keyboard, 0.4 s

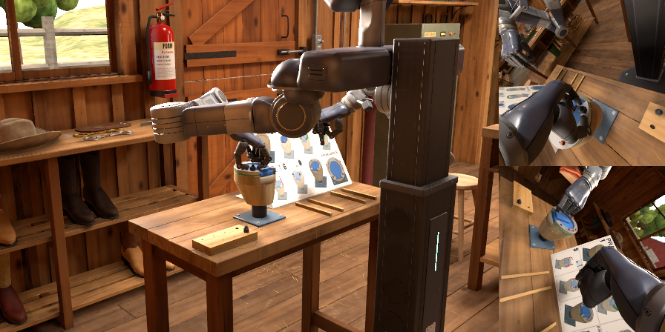R 237 376 1761, -17 97 19, -98 -16 -6, 0, tips 21 44 80, 17 48 125, 7 44 74, -10 40 66, -22 39 60. L 6 429 1599, 0 100 -1, -98 0 -19, 13, tips 17 -27 106, 17 -66 108, 6 -44 71, -10 -41 62, -21 -39 56. Base. Camera 1394, 0 25 97, 100 1 0

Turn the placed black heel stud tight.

L> a3 s1 q41 middle 0 0 1 ring 0 1 1 little 0 0 2
